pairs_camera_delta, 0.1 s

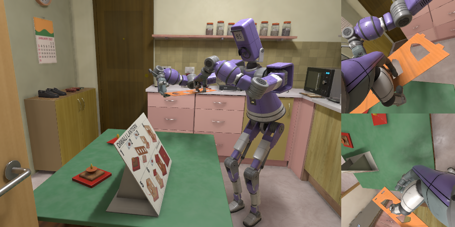R -24 -158 1462, 50 23 -83, -16 97 17, 37, tips 15 20 124, 21 72 126, 4 73 125, -12 73 122. L 188 -132 1424, -5 97 23, 50 23 -84, 15, tips 17 -25 107, 18 -66 109, 6 -45 62, -10 -43 56. Base. Camera 1303, 2 -97 -25

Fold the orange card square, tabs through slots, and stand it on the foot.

R: position x=+9 y=+13 z=-12 rotation rx=+0.9 ry=+1.2 rz=-2.5 grip=-8 thumb thumb_x=+0 thumb_y=+4 thumb_z=+0 index index_x=+0 index_y=-6 index_z=+0 middle middle_x=+0 middle_y=-5 middle_z=+0 ring ring_x=+0 ring_y=-5 ring_z=+0 | L: position x=+0 y=+0 z=+0 grip=-15 thumb thumb_x=+0 thumb_y=-8 thumb_z=-3 index index_x=+1 index_y=+9 index_z=-4 middle middle_x=+0 middle_y=+0 middle_z=+0 ring ring_x=+0 ring_y=+0 ring_z=+0 | base forward=+0 left=+0 turn_left=+0.0
